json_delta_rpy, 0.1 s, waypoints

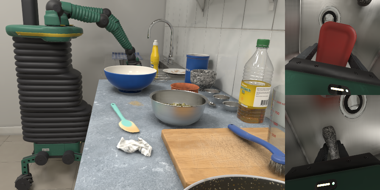R 602 14 767, 15 0 -99, 99 -1 15, 31. L 643 216 796, 35 0 -94, -94 1 -35, 97. Base. Camera 396 -1832 1213, 14 95 -28, 99 -13 4

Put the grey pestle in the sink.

{"right": {"position": {"x": 0.0, "y": 0.0, "z": -10.0}, "rotation": {"roll": 0.0, "pitch": -0.5, "yaw": 0.2}, "grip": 0.00}, "left": {"position": {"x": -2.0, "y": 0.3, "z": -8.0}, "rotation": {"roll": -0.1, "pitch": -0.1, "yaw": 0.5}, "grip": 0.72}, "base": {"forward": -0.1, "left": 0.4, "turn_left": 0.0}}
